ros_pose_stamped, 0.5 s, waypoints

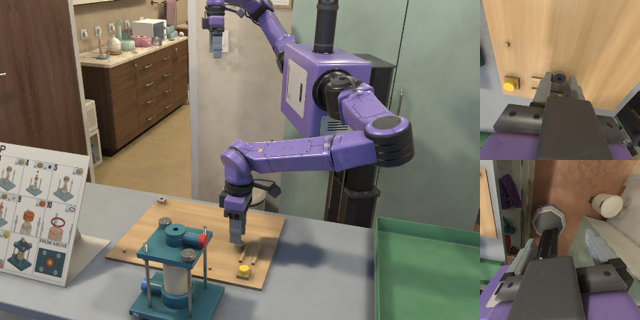R 360 -224 399, 0 0 -100, 0 -100 0, 94. L 379 388 50, 0 1 -100, -42 -91 -1, 33. Base. Camera 552 1303 676, -17 -90 -41, -98 18 3
right_pose: {position: {x: 0.3600, y: -0.2242, z: 0.3989}, orientation: {x: 1.000, y: 0.000, z: 0.000, w: 0.000}}
right_gripper: {position: 0.0940}
left_pose: {position: {x: 0.3787, y: 0.3875, z: 0.0503}, orientation: {x: -0.977, y: 0.214, z: -0.001, w: 0.003}}
left_gripper: {position: 0.0330}
base: {forward: 0.0000, left: 0.0000, turn_left: 0.000}

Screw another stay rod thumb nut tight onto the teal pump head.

right_pose: {position: {x: 0.3599, y: -0.2247, z: 0.3988}, orientation: {x: 1.000, y: 0.000, z: 0.000, w: 0.000}}
left_pose: {position: {x: 0.3788, y: 0.3875, z: 0.0355}, orientation: {x: -0.977, y: 0.213, z: -0.002, w: 0.003}}
left_gripper: {position: 0.0362}
